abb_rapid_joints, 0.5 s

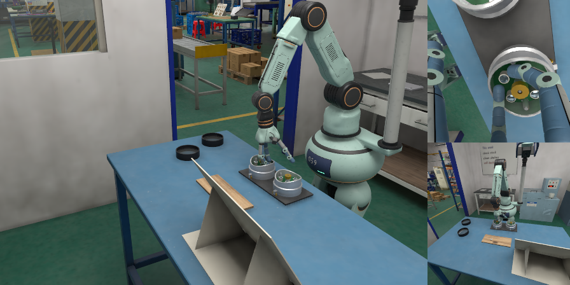R joints 7 23 129 14 32 27, 334 -14 75, -12 13 -98, 67 -72 -18, 71, tips 0 -86 146, 19 11 147, -19 11 147. Torso joints 312. Base. Camera 1201 1089 749, -44 -81 -39, -88 48 0
MoveAbsJ [7.4,22.8,129.2,14.1,31.9,27.5], vmax, fine, tool0;
g_MoveTo 70.6;
Set_thumb [0.0,-86.4,146.1];
Set_index [18.9,10.9,147.1];
Set_middle [-18.6,11.0,147.1];
Set_torso [312.4];
Set_base [0.0,0.0,0.0];

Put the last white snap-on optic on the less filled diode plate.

MoveAbsJ [8.0,22.1,121.9,14.6,38.2,41.6], vmax, fine, tool0;
g_MoveTo 70.8;
Set_thumb [0.0,-85.7,146.5];
Set_index [19.6,11.1,147.0];
Set_middle [-19.3,11.3,147.0];
